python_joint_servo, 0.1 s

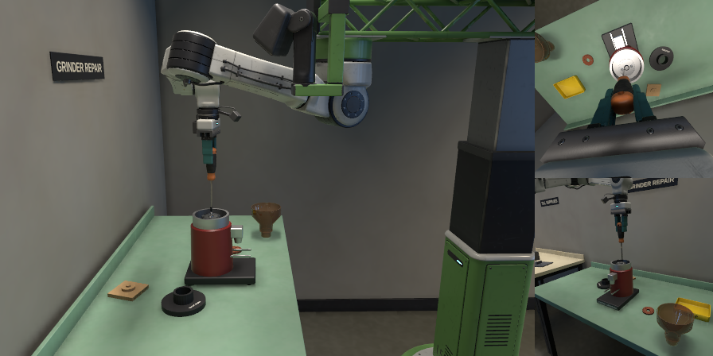R joints -22 107 98 109 -104 -77 -76, 678 -222 385, 0 0 -100, 15 99 0, 31. Torso joints 509. Base. Camera 541 1062 640, -3 -97 -24, -100 3 0
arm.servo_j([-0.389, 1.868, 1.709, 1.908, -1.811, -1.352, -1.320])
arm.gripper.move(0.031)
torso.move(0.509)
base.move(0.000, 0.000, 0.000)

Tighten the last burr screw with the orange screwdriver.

arm.servo_j([-0.374, 1.907, 1.746, 1.901, -1.844, -1.309, -1.781])
arm.gripper.move(0.021)
